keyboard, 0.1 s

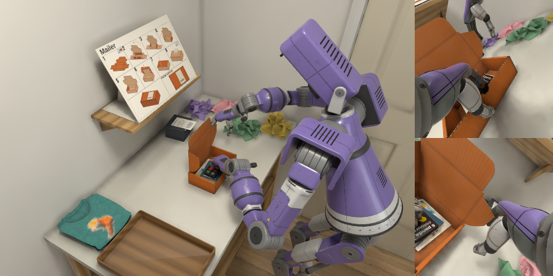R 73 968 1215, -9 100 2, -95 -9 29, 59, tips 15 10 125, 21 84 125, 4 84 125, -13 85 121. L 73 1052 1025, -11 97 20, 47 23 -85, 61, tips 15 -9 125, 21 -85 125, 4 -85 124, -12 -85 122. Base. Camera 1875, 0 64 77, 100 -1 0

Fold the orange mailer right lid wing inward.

R> d7 s7 i1 j1 L> x1
